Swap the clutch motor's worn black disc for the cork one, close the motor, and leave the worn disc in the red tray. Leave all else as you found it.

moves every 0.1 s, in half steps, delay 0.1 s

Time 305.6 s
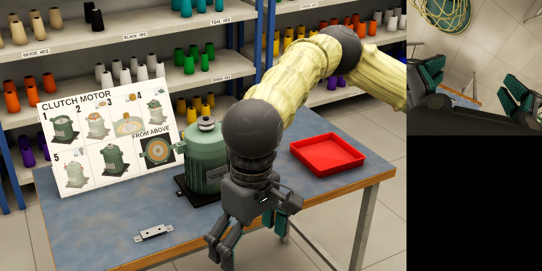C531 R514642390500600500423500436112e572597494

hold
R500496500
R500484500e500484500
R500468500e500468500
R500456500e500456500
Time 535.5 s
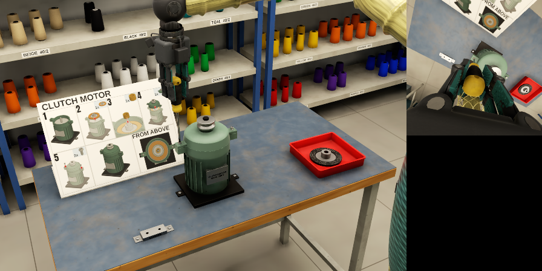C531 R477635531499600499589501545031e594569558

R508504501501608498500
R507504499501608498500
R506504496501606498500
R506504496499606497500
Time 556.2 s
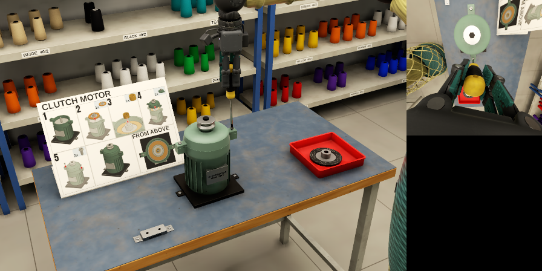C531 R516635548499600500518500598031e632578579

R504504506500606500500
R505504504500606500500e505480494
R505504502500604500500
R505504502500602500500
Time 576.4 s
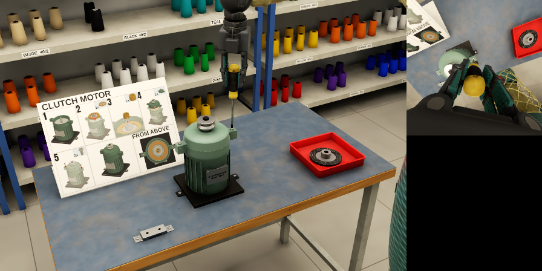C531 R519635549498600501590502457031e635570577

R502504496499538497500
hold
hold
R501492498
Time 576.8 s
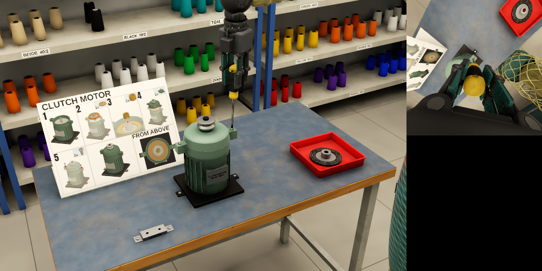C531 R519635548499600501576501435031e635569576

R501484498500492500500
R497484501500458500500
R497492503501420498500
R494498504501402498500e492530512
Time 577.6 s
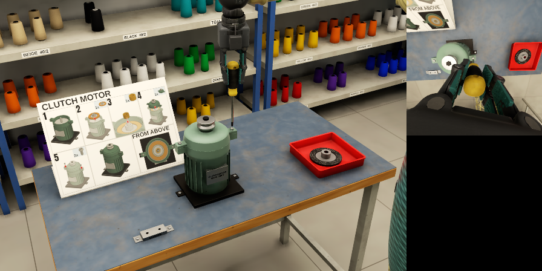C531 R517633549499600500596501527031e633575579

R493500497501396498500e490528508
R494500495500394500500e490526507
R494498495500394500500e493522506
R494498493500394500500e493522506
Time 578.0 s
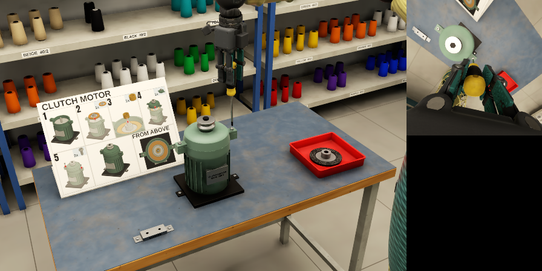C531 R516633549500600500549500587031e631581580

R497500492500394500500e493522506
R500500491500392500500
R500500491502392501500
R501498492503394499500e496520505
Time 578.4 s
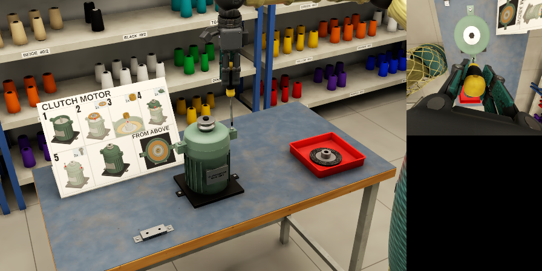C531 R515633547499600500462499592031e630585581

R501500492501394498500e493526506
R503500493501394498500
R505500494501394498500
R507498494500396500500
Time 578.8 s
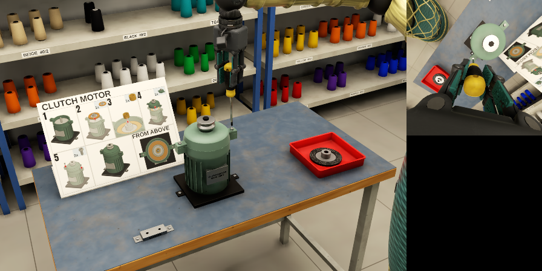C531 R516633546499600501411499546031e629589582

R506498496500398500500e502520505
R507500499501398498500
R506500501501398498500
R506498501501398498500e502520505
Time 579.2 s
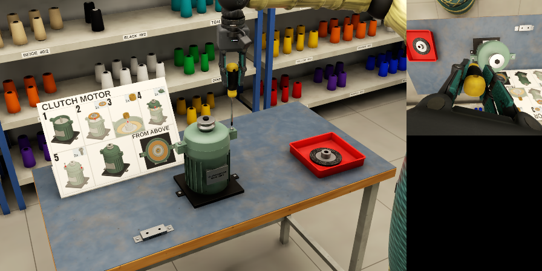C531 R517633546499600501404499471031e630593583

R508498501501398498500
R505502502500410500500
R502506501500448500500
R501510498
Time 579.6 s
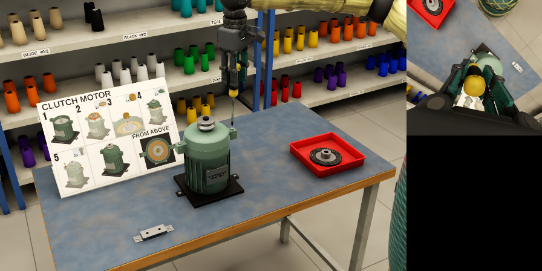C531 R519633546499600500445500416031e631596584

hold
hold
hold
R500506500
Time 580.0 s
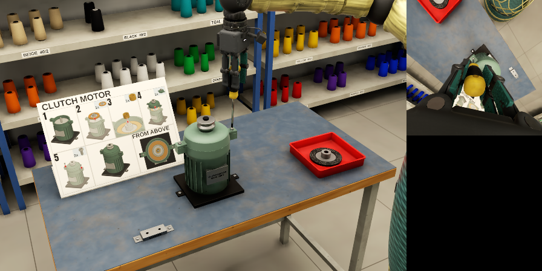C531 R519634546499600501446500416031e630596584

R498512499500506500500
R496508498500542500500e496506500
R495504496500580500500
R493504497500600500500
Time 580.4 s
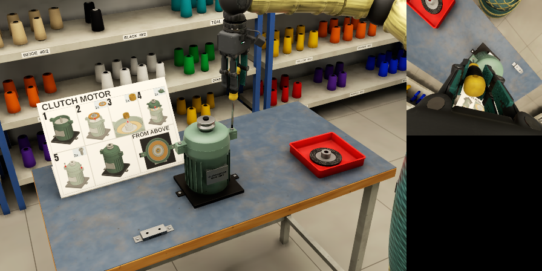C531 R518635546499600501423500436031e630596584

R492504499500604500500
R491504500499604502500e497488497
R493504501499602502500e497490497
R492504503499604502500
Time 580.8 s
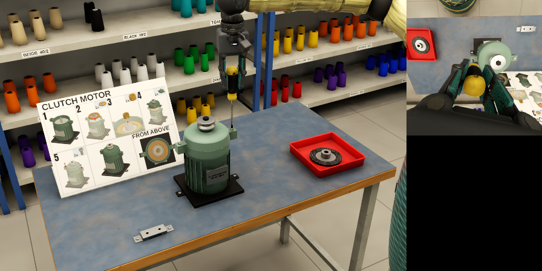C531 R517635546500600500400500507031e629593583

R492504503500606500500
R494504504500606500500e502484496
R496504505502608501500
R497504507501608503500e503486497
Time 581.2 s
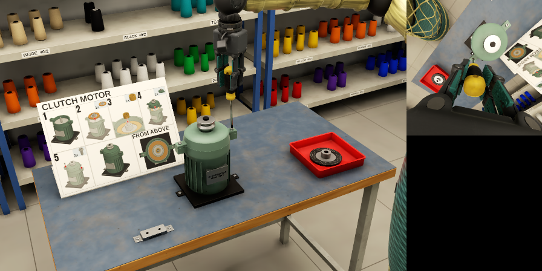C531 R515636547500600500443499582031e629588582

R499504508499608502500e503486497
R499504508500608500500e503486497
R501504507502608501500
R502504505502608501500
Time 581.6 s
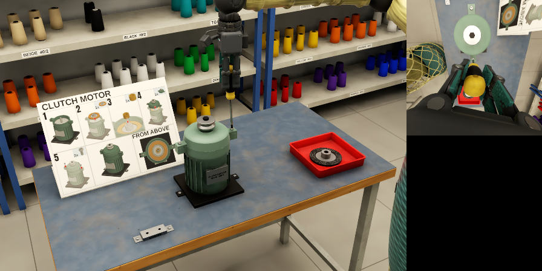C531 R515636549499600500519500598031e630585581

R505504504502606501500
R505504502500604500500e506482496
R505504502500604500500
R506504501500604500500
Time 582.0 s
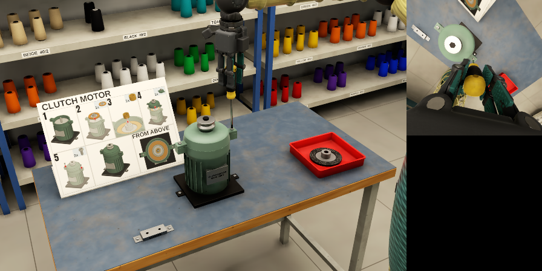C531 R517636549499600501577501564031e632580580

R507504499500602500500e507480494
R508504497498602499500
R508504497498602499500
R506504496498602499500e506476492
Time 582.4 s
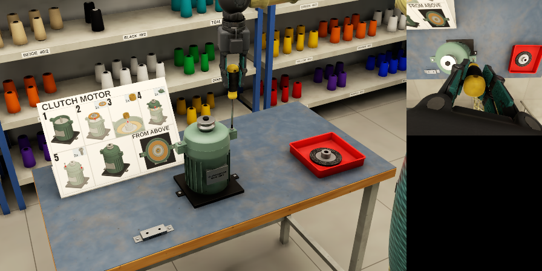C531 R518636549498600500599502483031e634575579

R507504494498602499500
R505504494499594497500e501478492
R502504495499556497500
R502504496499518497500
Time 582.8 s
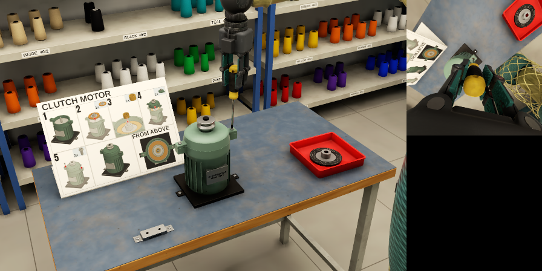C531 R519636548499600501577502436031e635571577

hold
hold
R501492498
R501484498499494497500
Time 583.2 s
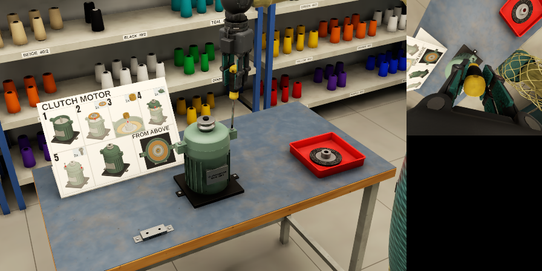C531 R519635548499600501576501435031e636570577

R497484501501458498500
R495492502500418500500
R492498503500400500500e493530510
R492500503500398500500
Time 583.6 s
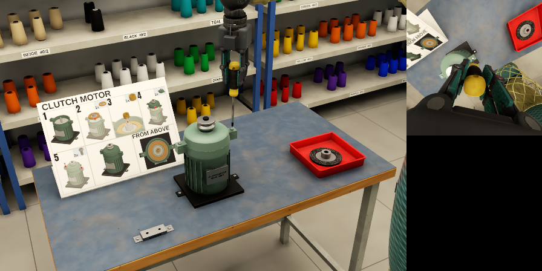C531 R518633549499600500599501489031e634573578

R492500503500398500500
R493498501500400500500e492524507
R492498499503400499500
R493500497503398499500e489524506
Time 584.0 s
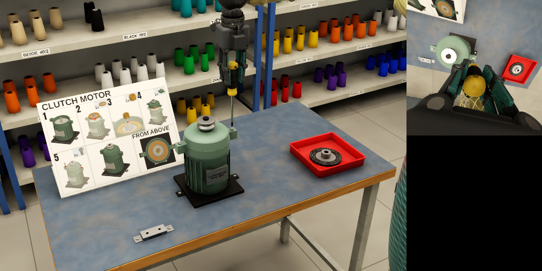C531 R517633549499600501585500553031e633578579

R494500495500398500500e490526507
R494500495500396500500e489526506
R495498496500394500500
R497498492501394498500
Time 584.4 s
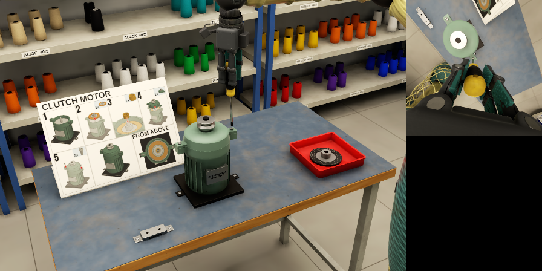C531 R516633549499600501523500597031e631584581

R498500490501394498500
R498500490500394500500e493524506
R501500494500394500500e495526506
R502498495501394498500
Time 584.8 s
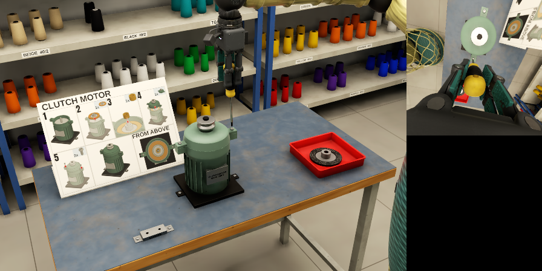C531 R515633547499600501446499584031e629588582

R503498493501394498500
R504498491500394500500e498518504
R507500494500394500500e502522505
R507500499501396498500e502520505
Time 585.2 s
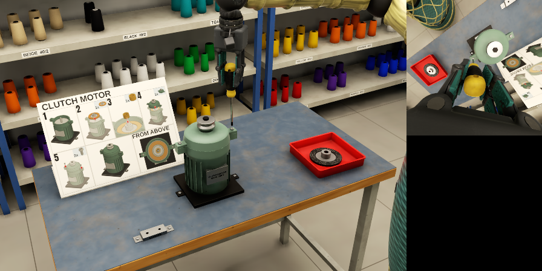C531 R517633546499600500401499511031e629592583

R507500499501398498500
R506500496501398498500
R507500499500398500500e500522504
R505498502500398500500
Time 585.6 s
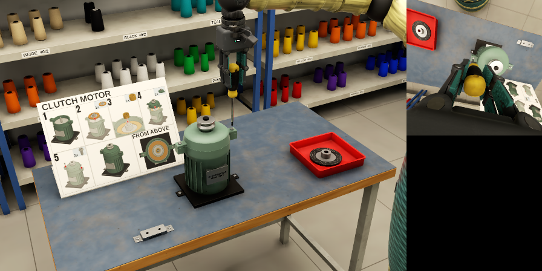C531 R518633545499600501415500447031e630595584

R505500504500408500500
R504504502501446498500
R501510498
R499512497502498501500
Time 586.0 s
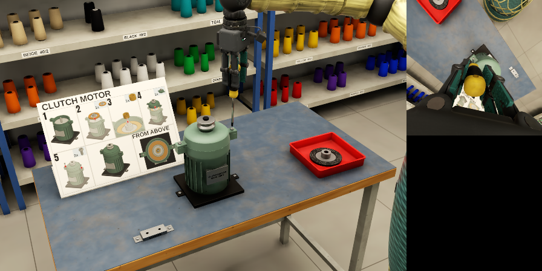C531 R519635546500600501446500416031e630597584

R498512499500508500500
R498508499499546502500e500502500
R495504496500584500500e496496498
R493504497500600500500
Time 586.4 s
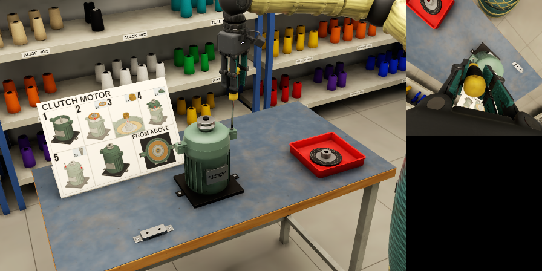C531 R518636546499600501422500437031e630598584

R492504499500602500500
R493504501499604502500
R493504501499604502500e497488497
R492504503500604500500
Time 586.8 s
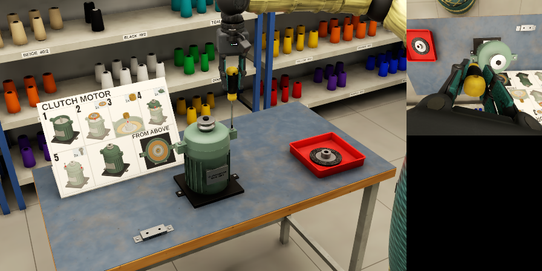C531 R516636546499600500402499518031e629594583

R492504503500606500500
R494504504499608502500e499490497
R496504505501608503500
R497504507500608500500
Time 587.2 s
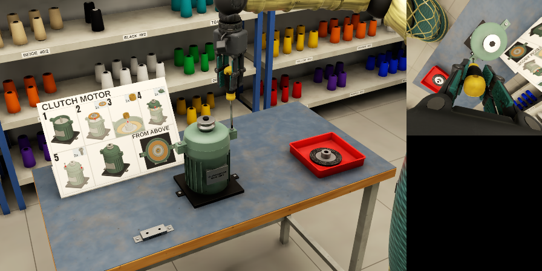C531 R515636547499600500437499577031e629590582

R499504506500608500500
R500504504500606500500e505486498
R502504505500606500500
R502504505500608500500
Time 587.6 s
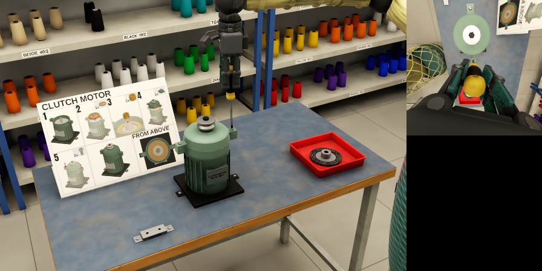C531 R516636548499600500511500599031e630586581

R505504504500608500500e508484497
R505504502500604500500
R505504502500602500500
R506504501500602500500e509480495
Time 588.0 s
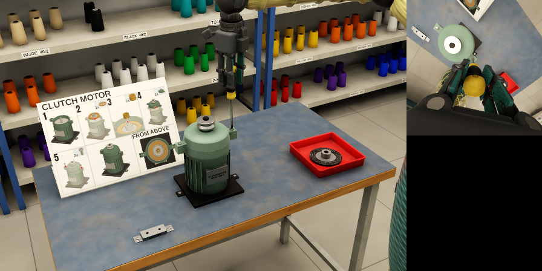C531 R517636549499600500578501562031e632582581

R507504499500602500500
R507504499500602500500
R508504497498604499500e507480494
R507504494498604499500
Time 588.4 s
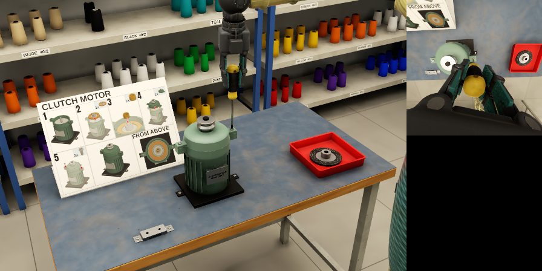C531 R518636549498600501599502490031e634577579

R507504494498602499500
R505504494499588497500e503478493
R504504495499550497500e499492497
R501504498499516497500
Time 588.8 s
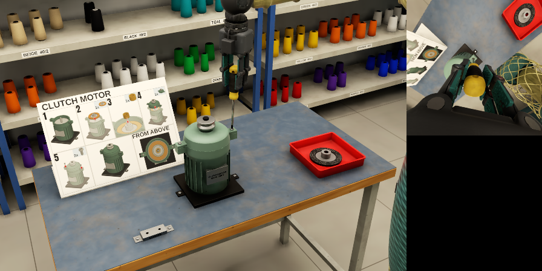C531 R519636548498600502576502436031e635573578

hold
hold
R501492498
R500484500498492499500
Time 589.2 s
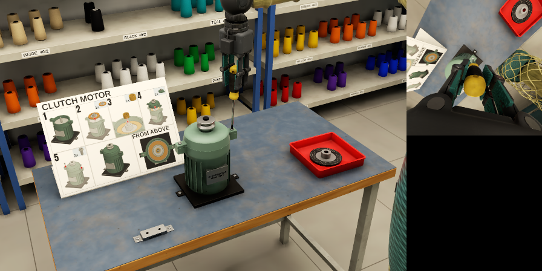C531 R519636548499600501576502435031e635572578

R497484501498456499500
R494492504501420498500
R491498505501402498500e491528509
R492500503500398500500e491532509
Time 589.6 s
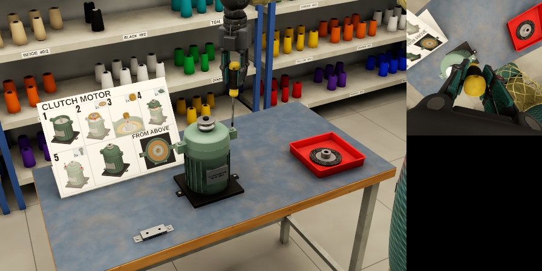C531 R518633549500600501598500479031e634575579

R493500501500398500500
R493498501500398500500
R492498499500398500500e490524507
R493500497501398498500e490526507
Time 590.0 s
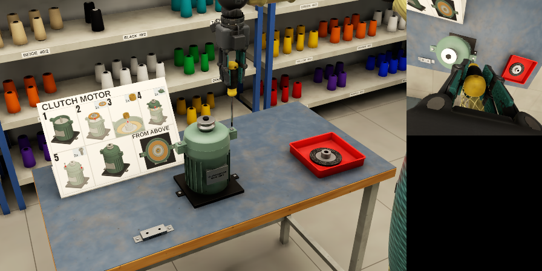C531 R517634549499600500579500561031e632581580

R493500497502398501500e491520505
R494500495500396500500e491520505
R494498493500396500500e491522505
R497500492501394498500e492518503
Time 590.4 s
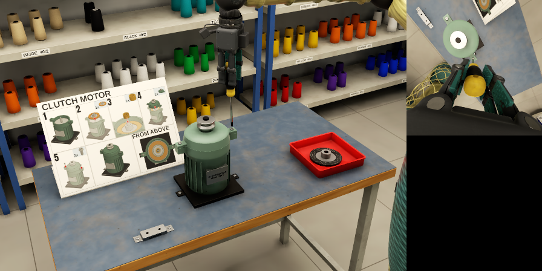C531 R515633548499600500523500597031e630585581

R499500493501394498500
R500498491500394500500e494520504
R500498491500394500500e498522505
R501500494500392500500e496520505
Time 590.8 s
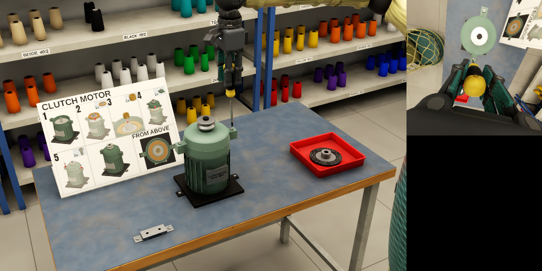C531 R515634547499600500447499585031e629589582

R503498493501392498500
R505500494501394498500
R505498494500396500500e500520504
R506500496500398500500e502524505
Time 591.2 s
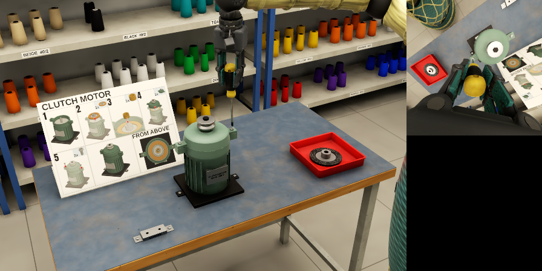C531 R516633546499600500402499521031e629593583

R507500499501398498500
R507500499501398498500
R507498499500398500500e506516505
R506498501500398500500
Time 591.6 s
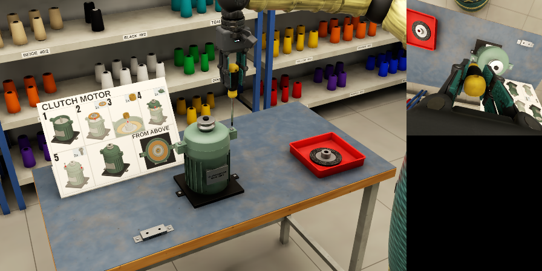C531 R518633545499600500415500447031e629596584

R505500502501408498500
R504506502500444500500e501514503
R500508500
R500506500
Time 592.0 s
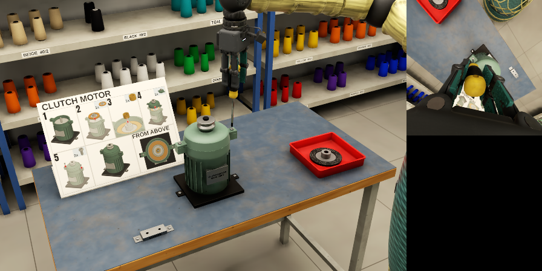C531 R519634546499600500446500416031e630599584

hold
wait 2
R501500498
R502500496
R500506496
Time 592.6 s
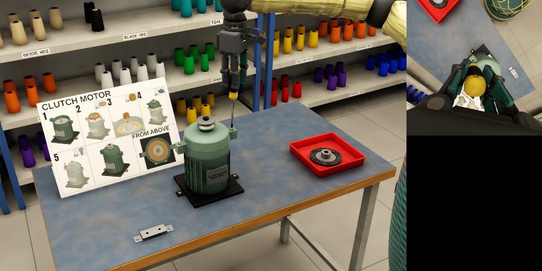C531 R519635546499600500446500416031e630599584

R499510497502506501500
R496508498500542500500
R495504498500580500500e495494498
R492504499500598500500
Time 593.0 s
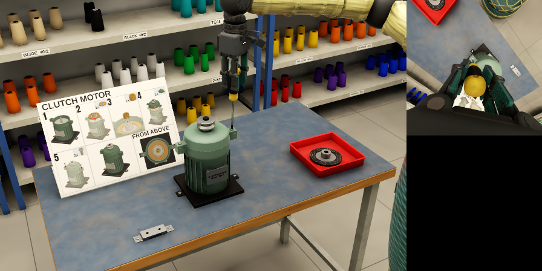C531 R518636545499600500429500429031e630598584

R489504500500602500500
R491504500500604500500e497484497
R493504501499606502500e495492498
R492504503499608502500
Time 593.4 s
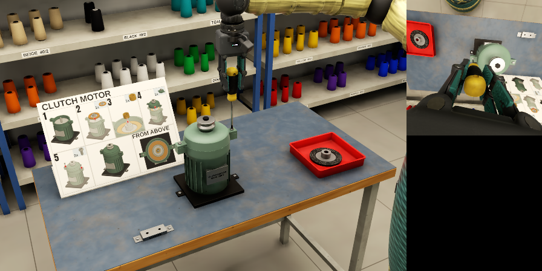C531 R516636545499600501400499498031e629595583

R493504506500608500500
R493504506500608500500
R495504506499608502500e503486497
R497504507499608502500e503494499
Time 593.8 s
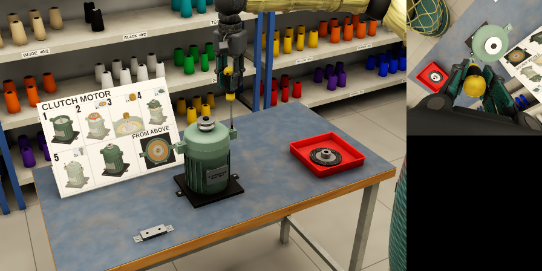C531 R515636547500600501429499570031e628591582

R500504509500608500500
R501504507500608500500
R502504505500608500500
R504504506500608500500e510484498
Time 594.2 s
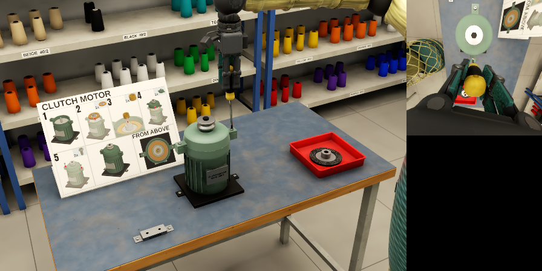C531 R515636548499600500501500600031e630587582

R505504504500606500500
R507504503500604500500e510486498
R508504501500604500500e510486498
R509504500500604500500e508484497
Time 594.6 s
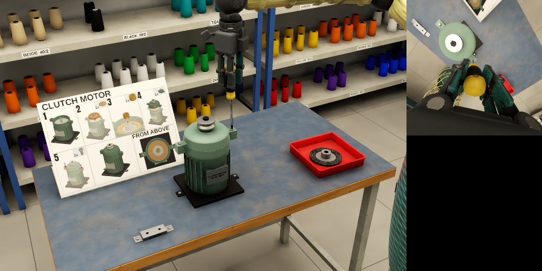C531 R516636549499600501572500570031e632584581

R507504499500602500500
R508504497498602499500
R508504497498604499500
R508504497500590500500e506484496
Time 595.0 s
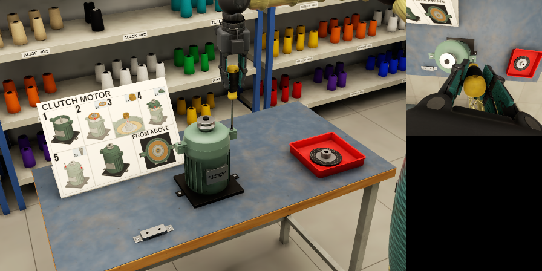C531 R518636549499600500600501501031e634579580

R500500500500496500500
hold
hold
hold
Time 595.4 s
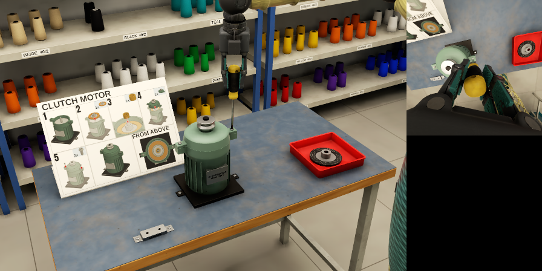C531 R518636549499600500600501493031e634579580

hold
R499484497500496500500
R498466499498490499500
R499436502494474499500
